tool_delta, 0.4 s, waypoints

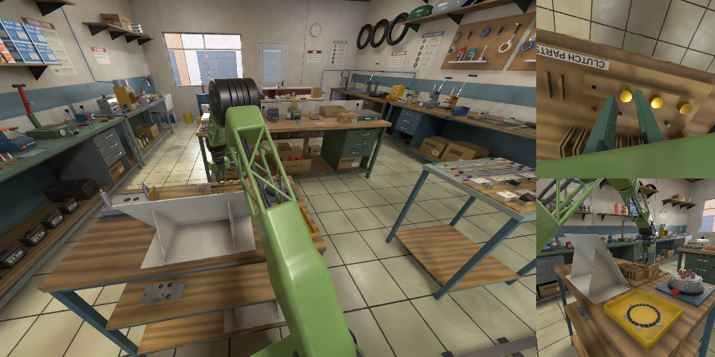R -274 583 888, 0 100 0, 80 0 60, 28. Base. Head -22 32. Camera 623, 0 54 84, 100 0 0

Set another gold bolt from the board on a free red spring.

R500500515500500500500 B500500500
